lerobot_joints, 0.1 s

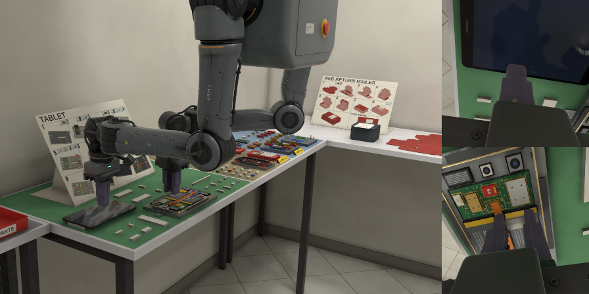R joints 1 -1 -37 90 -25 -92 -27, 336 15 53, 1 0 -100, 100 -3 1, 21. L joints -3 -2 5 96 -22 -94 19, 410 235 62, 0 0 -100, 2 -100 0, 0. Torso joints 638. Base. Camera -557 1192 583, 50 -83 -26, -85 -53 3
{"right_j1.pos": 0.8, "right_j2.pos": -0.9, "right_j3.pos": -36.6, "right_j4.pos": 90.4, "right_j5.pos": -25.2, "right_j6.pos": -91.5, "right_j7.pos": -26.7, "right_grip.pos": 23, "left_j1.pos": -3.1, "left_j2.pos": -1.9, "left_j3.pos": 4.5, "left_j4.pos": 96.5, "left_j5.pos": -22.3, "left_j6.pos": -93.8, "left_j7.pos": 18.8, "left_grip.pos": 0, "t1.pos": 638.4, "forward.pos": 0.0, "left.pos": 0.0, "turn_left.pos": 0.0}

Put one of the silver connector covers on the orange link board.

{"right_j1.pos": 0.5, "right_j2.pos": -0.7, "right_j3.pos": -40.1, "right_j4.pos": 90.2, "right_j5.pos": -25.2, "right_j6.pos": -91.4, "right_j7.pos": -25.8, "right_grip.pos": 20, "left_j1.pos": -3.1, "left_j2.pos": -1.9, "left_j3.pos": 4.5, "left_j4.pos": 96.5, "left_j5.pos": -22.3, "left_j6.pos": -93.7, "left_j7.pos": 18.9, "left_grip.pos": 0, "t1.pos": 638.4, "forward.pos": -0.1, "left.pos": -0.2, "turn_left.pos": 0.0}
